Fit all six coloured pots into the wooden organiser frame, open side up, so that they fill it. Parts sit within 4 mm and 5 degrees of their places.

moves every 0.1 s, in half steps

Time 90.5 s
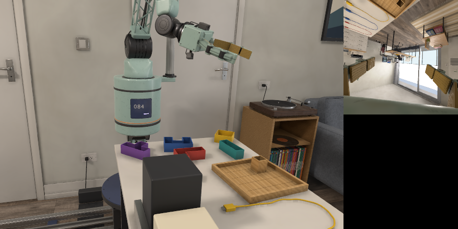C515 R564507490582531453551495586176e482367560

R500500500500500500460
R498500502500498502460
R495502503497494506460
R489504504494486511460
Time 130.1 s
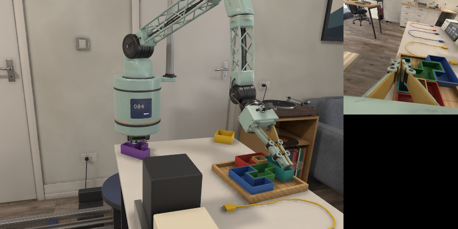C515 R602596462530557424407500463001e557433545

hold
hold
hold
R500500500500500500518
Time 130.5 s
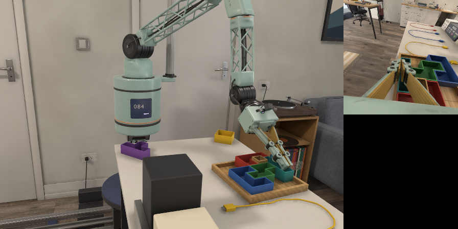C515 R602596463530557424407500463001e557433545

hold
hold
hold
hold
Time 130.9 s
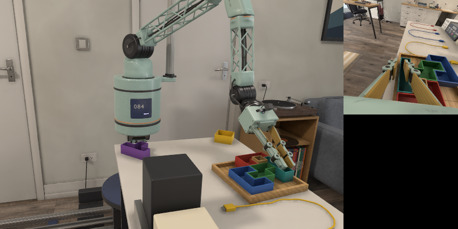C515 R602596463530557424407500463024e557433545

hold
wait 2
R497492506500502500500
R492480515500504500500
R485460534500508500500
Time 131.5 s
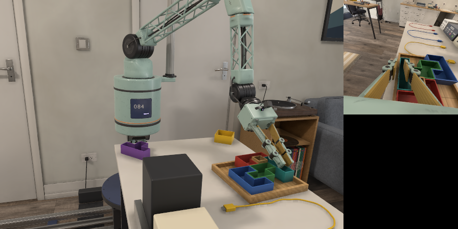C515 R600593465529557423406500465024e557431546

R477448553502512500500
R470452574502516502500
R462466585502520502500
R461484591500522502500
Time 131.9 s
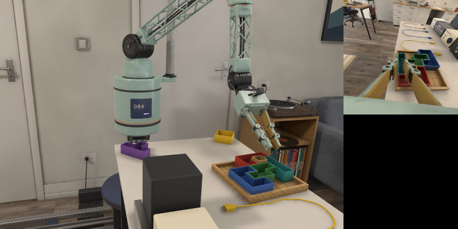C515 R593584482520558421403501476024e559419559

R459494591500524502500
R459502593500524502500
R459500593499524504500
R459500593501524504500
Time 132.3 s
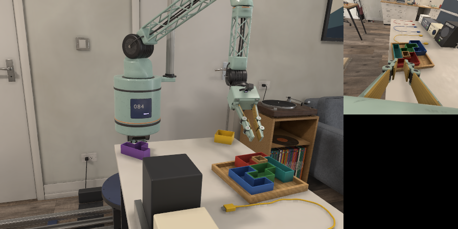C515 R584584502508558419400501491024e567417574

R461502593502524502500
R459502593502524502500
R461502593501524504500
R459500593501524504500
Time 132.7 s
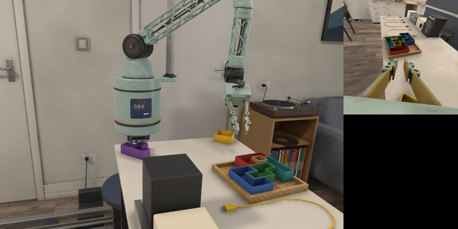C515 R576584522495559419400501507024e575416590

R459502593502524502500
R459504593502524502500
R461506591502524502500
R459510593502524502500
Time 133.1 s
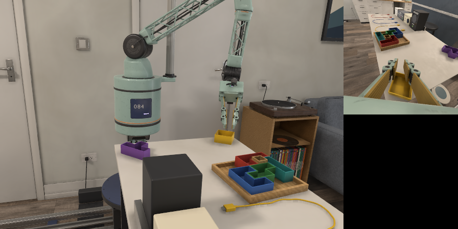C515 R567584542483559421403501522024e581416607

R459512591504522503500
R465510580504520503500
R472508564504518503500
R483508542504512503500
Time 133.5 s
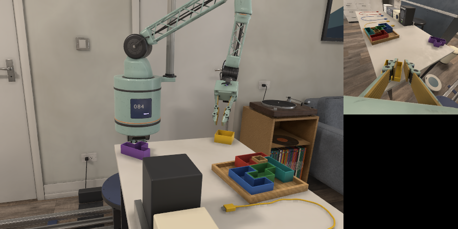C515 R559586558474560424406501534024e585418621

R491504521502508502500
R497504508
hold
hold
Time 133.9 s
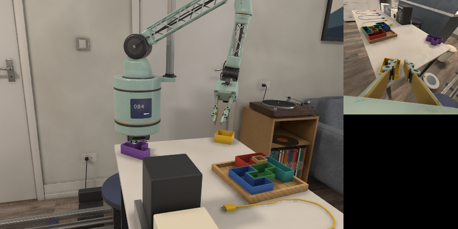C515 R559587560471560425407500536024e586418623

hold
R498504498
R497512495502502498500
R496526489
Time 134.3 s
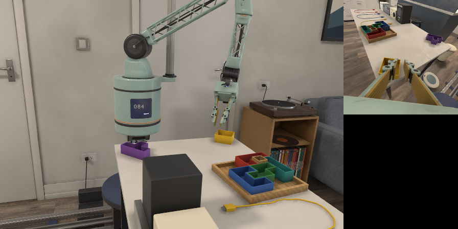C515 R558589559471561426407500537024e586419622

R494534485
R495538483
R494536485
R496528487
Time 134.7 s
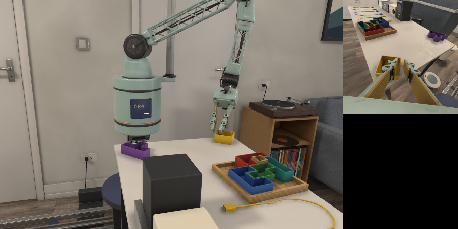C515 R557597556470560426407500537024e590427617

R497516491
R498506498
hold
hold
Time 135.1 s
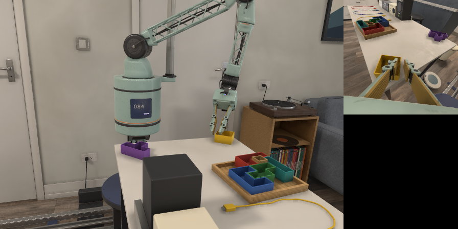C515 R557598555471561426407500537024e591429616

R500500500500500500476
R500500500
hold
hold
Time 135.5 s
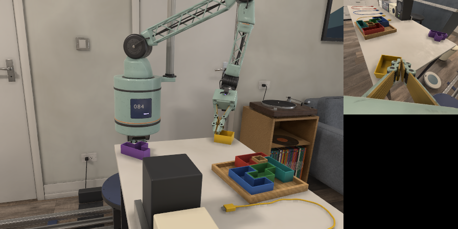C515 R557598555471561426407500537002e591429616

hold
hold
hold
hold
R501492496500498500500
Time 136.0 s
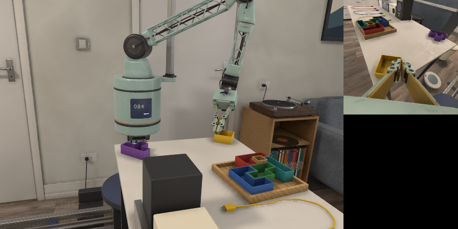C515 R557598555471561426407500537001e591429616

R500482488500496500500
R496464471500494500500
R493450452500490500500
R490442434500484500500
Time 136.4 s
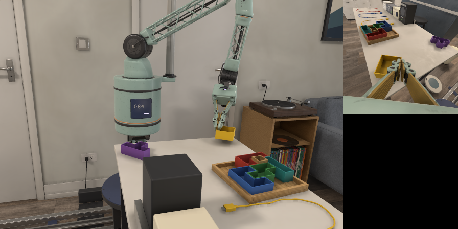C515 R556589547476561425405500531001e585422610

R488444419498480500500
R489456413496480499500
R490470411496480499500
R492486412496478499500
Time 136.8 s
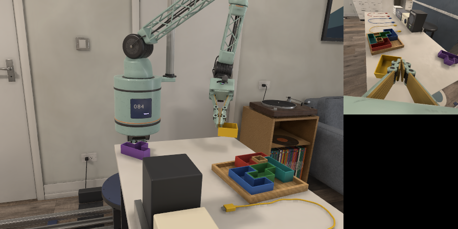C515 R554581528487562422401499516001e573411593

R489496413496478499500
R489500413496478497500
R490502411498478498500
R490502411498478500500
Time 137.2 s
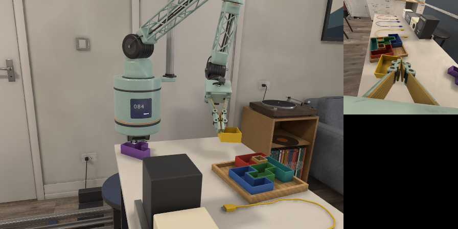C515 R551581508500561421400499500001e562411572

R490502411498478500500
R490504411498476498500
R490506411500476498500
R490508411500478498500
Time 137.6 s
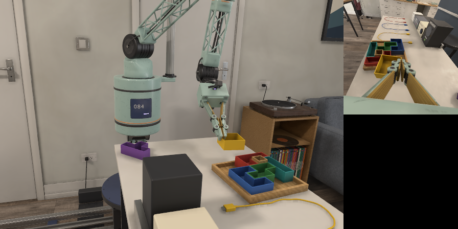C515 R549581488512561422401499484001e547412552

R490508411500478498500
R489510413500478498500
R489510415501478496500
R491510430499480496500
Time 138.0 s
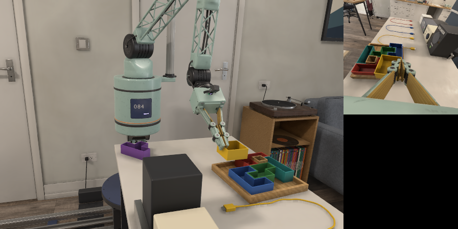C515 R547583470524561424405500470001e529413535

R492508446500484498500
R497506467500490498500
R499506482
R499504494498498500500
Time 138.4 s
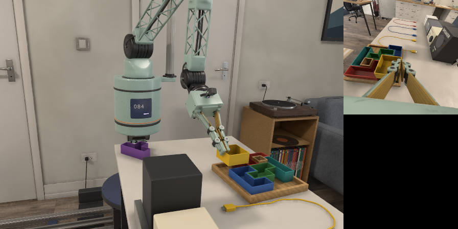C515 R546584463529561426407500463001e520415528

hold
hold
hold
R502502500
R502506500
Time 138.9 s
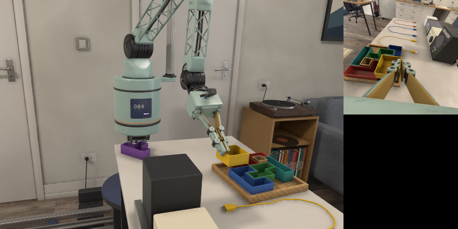C515 R546585463529560426407500463001e520416527

R500510500
R500514500
R502516500
R502518498
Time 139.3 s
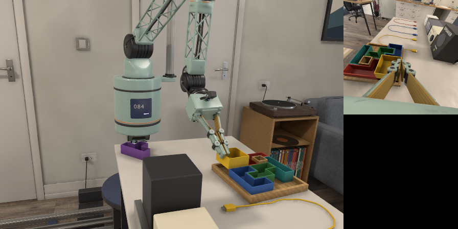C515 R546588463529560426407500463001e522418526

R503520496
R503520496
R502518500
R502518502
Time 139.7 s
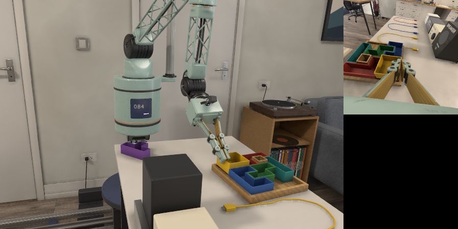C515 R547592463529560426407500463001e523423524

R500520502
R498518502
R498512500
R500508500
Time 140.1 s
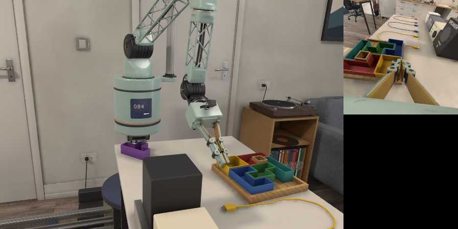C515 R547596463529560426407500463001e524427522

R500504500502500500500
hold
hold
R500500500500500500518
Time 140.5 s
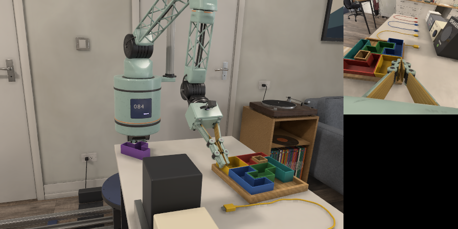C515 R547596463529561426407500463001e524427522

hold
hold
hold
hold
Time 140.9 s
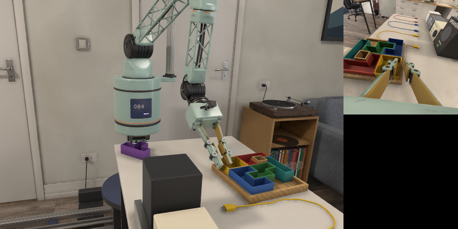C515 R547596463529561426407500463024e524427522

hold
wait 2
R500490500
R495476503500502500500
R480458511500508500500
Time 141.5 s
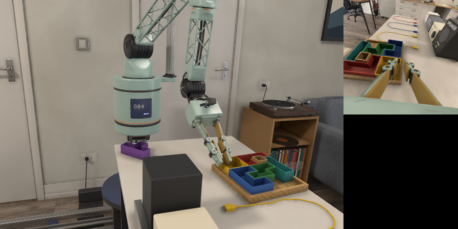C515 R546593463528561426406500465024e524424523

R462446520500516500500
R438454531500526500500
R419472542498534500500
R408488546498538502500
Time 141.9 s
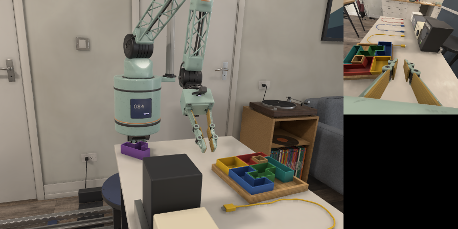C515 R531584471514561422401502483024e523415529

R403496548498540502500
R403502550497542504500
R403504550497544504500
R403502550497544504500
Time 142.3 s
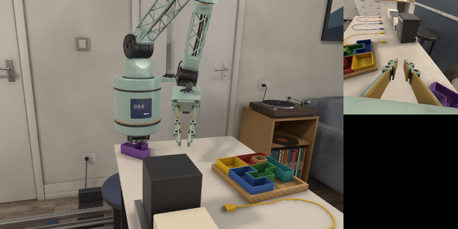C515 R510584482492560421401502512024e528416532

R401504551499544504500
R403508552499544506500
R405510550499542506500
R414512545499538504500
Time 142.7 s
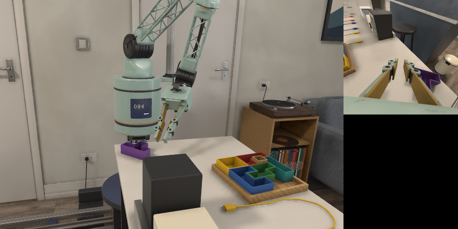C515 R489585493469560426408502539024e533420532

R427512537499534504500
R452508525499524504500
R474506514501514504500
hold
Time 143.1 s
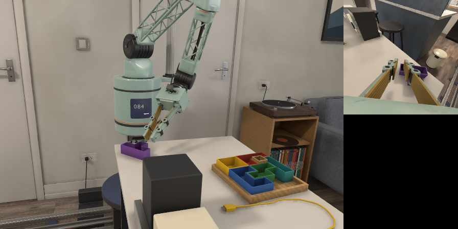C515 R480587498459559431414501551024e534423531

hold
hold
R498506498500502502500
R497512495
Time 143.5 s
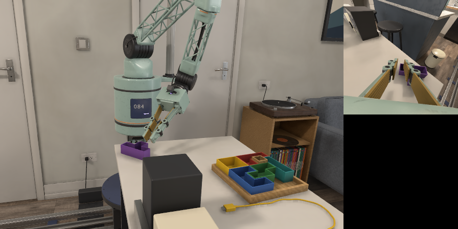C515 R480588497457559431415500553024e534423531

R493522491500502500500
R490530486500502500500
R491536482
R490534486
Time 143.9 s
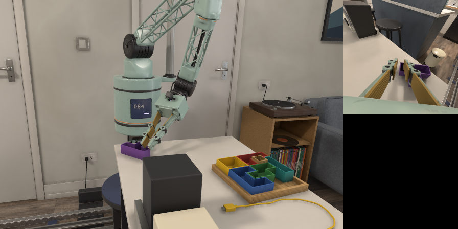C515 R478595494456559432416499554024e534430526

R494524489
R497516493
R498508498
hold
